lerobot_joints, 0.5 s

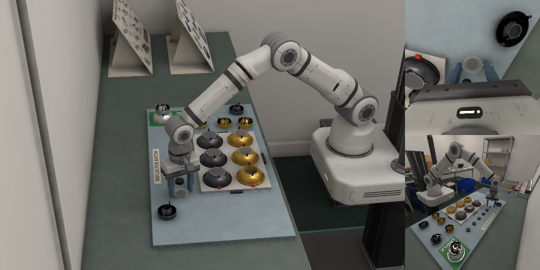R joints -17 45 81 0 54 -92, 665 185 32, 0 0 -100, 95 32 0, 51. Torso joints 420. Base. Camera 772 1612 1166, -10 -83 -54, -99 12 0
{"j1.pos": -17.1, "j2.pos": 45.5, "j3.pos": 80.7, "j4.pos": -0.3, "j5.pos": 54.0, "j6.pos": -91.7, "grip.pos": 47, "t1.pos": 419.9, "forward.pos": 0.0, "left.pos": 0.0, "turn_left.pos": 0.0}

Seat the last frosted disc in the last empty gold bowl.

{"j1.pos": -17.3, "j2.pos": 39.2, "j3.pos": 86.2, "j4.pos": -0.2, "j5.pos": 54.7, "j6.pos": -88.6, "grip.pos": 44, "t1.pos": 419.9, "forward.pos": 0.1, "left.pos": 0.0, "turn_left.pos": 0.0}
